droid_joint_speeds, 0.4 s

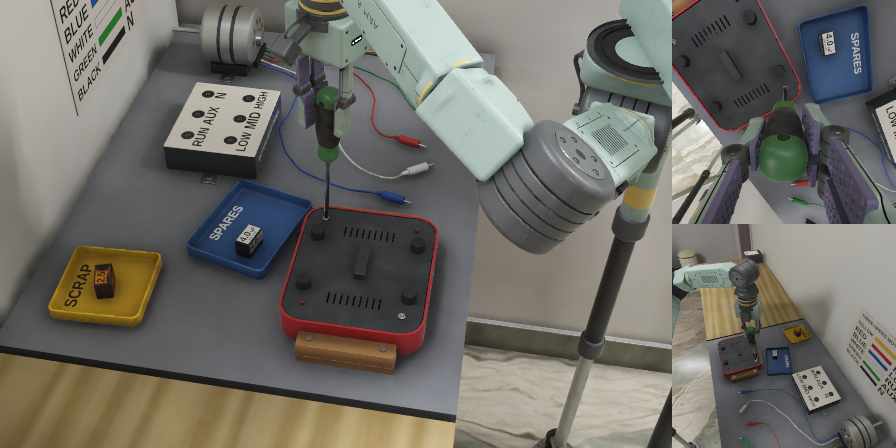R joints -60 110 60 114 58 107 -110, 593 -19 223, 0 0 -100, 72 -70 0, 31. Torso joints 585. Base. Camera 659 885 886, -6 -73 -68, -100 8 0

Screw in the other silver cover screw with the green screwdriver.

[-0.02, 0.00, 0.00, 0.00, 0.00, 0.00, 2.06, 0.99, -0.001, 0.000, 0.000, 0.000]
